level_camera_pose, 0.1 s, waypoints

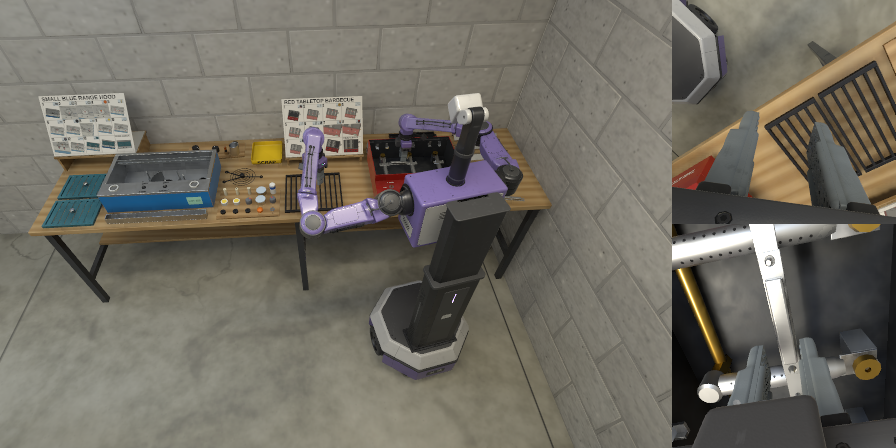R 336 1314 1594, 0 100 0, -6 0 100, 26. L -89 1130 1232, 0 100 0, -77 0 64, 40. Base. Camera 1445, 0 76 66, 100 0 0
R584828648500600500494500600026 L478783558500600500423500564040 B500500500

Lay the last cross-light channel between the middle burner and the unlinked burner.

R600819643500600500493500600026 L478782558500600500423500564040
